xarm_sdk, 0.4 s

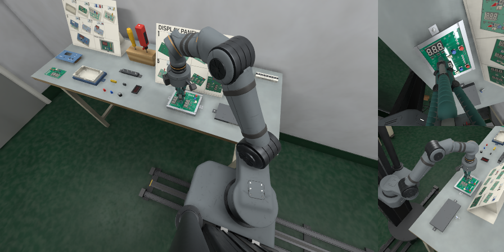R 433 388 48, 0 0 -100, 97 26 0, 4. Base. Camera 0 190 635, 44 16 -88, 33 -94 0
arm.set_servo_cartesian([432.7, 387.6, 47.7, -179.9, -0.1, 104.9])
arm.set_gripper_position(29)
base.move(0.0, 0.0, 0.0)

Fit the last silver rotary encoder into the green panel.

arm.set_servo_cartesian([432.7, 387.5, 46.2, -180.0, -0.1, 104.9])
arm.set_gripper_position(128)
